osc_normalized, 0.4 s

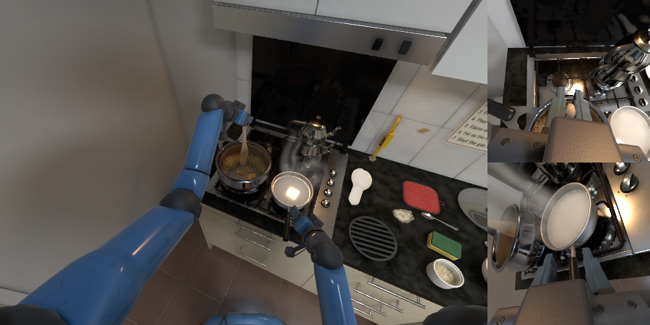R 463 -197 200, 82 8 -57, -32 -76 -56, 42. L 792 -14 366, 57 -48 -67, -64 -77 0, 14. Base. Head 0 50. Camera 108 0 911, 64 0 -77, 0 -100 0

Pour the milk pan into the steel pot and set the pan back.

[0.000, 0.000, 0.000, 0.000, 0.000, 0.000, 0.10, -0.071, 0.325, -0.003, 0.000, 0.000, 0.000, 1.00, 0.000, 0.000, 0.000, 0.000, 0.000]
